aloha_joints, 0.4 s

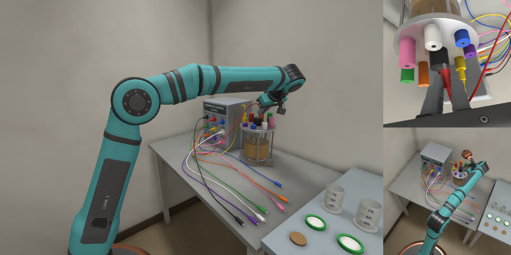R joints -8 19 75 45 81 -90, 846 261 1038, 1 71 -71, -100 -3 -4, 12. Base. Camera 345 -469 1251, 19 93 -31, 97 -22 -7
[-0.131, 0.330, 1.300, 0.788, 1.422, -1.571, 0.11, 0.000, 0.000, 0.000]

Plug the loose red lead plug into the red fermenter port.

[-0.204, 0.380, 1.259, 1.020, 1.336, -1.520, 0.00, 0.000, 0.000, 0.000]
